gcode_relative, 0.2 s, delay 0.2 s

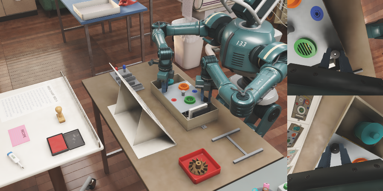R 419 -129 94, 0 -1 -100, -73 -68 0, 23. L 281 46 94, 0 0 -100, -81 59 1, 23. Base. Camera 1047 1027 1008, -32 -74 -59, -90 43 -4

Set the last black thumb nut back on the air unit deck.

T1 G91 G1 X-0.7 Y0.1 Z-0.2 A0.2 B-0.1 C-25.7 S0.0
T2 G91 G1 X0.0 Y0.0 Z0.0 A0.0 B0.0 C-25.8 S0.0
